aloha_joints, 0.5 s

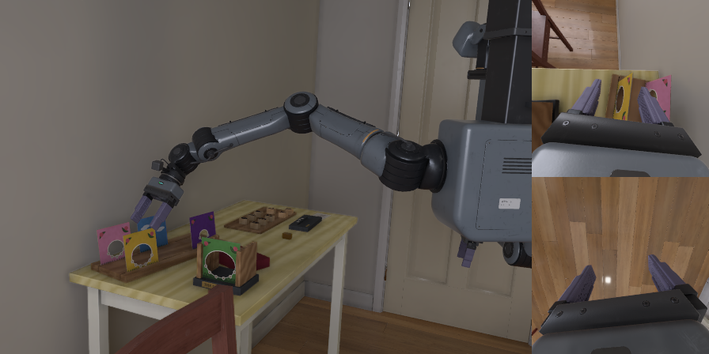R joints 29 -4 6 74 11 -101 93, 595 -243 707, 5 14 -99, 95 -30 0, 94. L joints 116 33 112 71 13 39 91, 212 885 951, -45 46 -76, 66 74 6, 66. Torso joints 385. Base. Camera -1152 715 1338, 98 -11 -19, -10 -99 4
[2.020, 0.583, 1.947, 1.243, 0.221, 0.688, 1.596, 0.70, 0.500, -0.061, 0.107, 1.300, 0.198, -1.761, 1.619, 1.00, 0.385, 0.000, 0.000, 0.000]

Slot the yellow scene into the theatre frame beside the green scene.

[2.013, 0.590, 1.952, 1.228, 0.216, 0.690, 1.604, 0.70, 0.500, -0.061, 0.107, 1.300, 0.199, -1.760, 1.619, 1.00, 0.385, 0.000, 0.000, 0.000]
